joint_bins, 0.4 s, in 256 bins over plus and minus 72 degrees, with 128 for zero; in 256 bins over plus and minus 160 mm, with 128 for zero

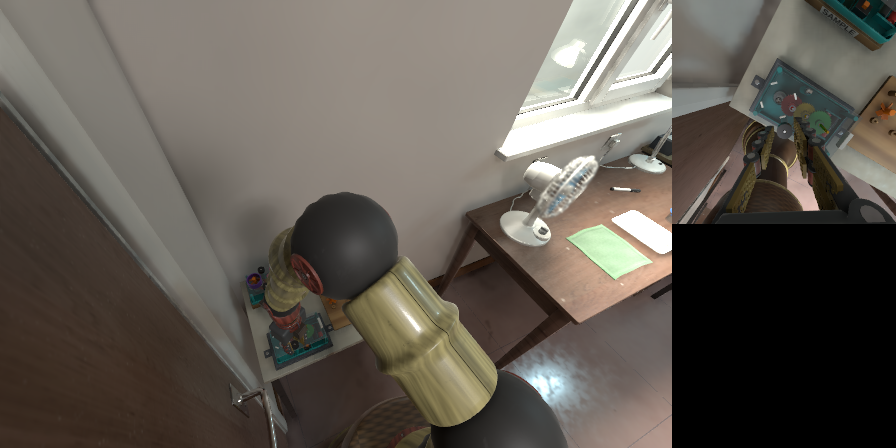R joints -34 10 43 105 0 21 167, 394 244 91, 0 0 -100, 73 -68 0, 32. Torso joints 267. Camera 54 181 977, 66 -12 -74, -17 -99 0

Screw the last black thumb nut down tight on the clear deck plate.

129 125 126 130 128 132 127 62 128
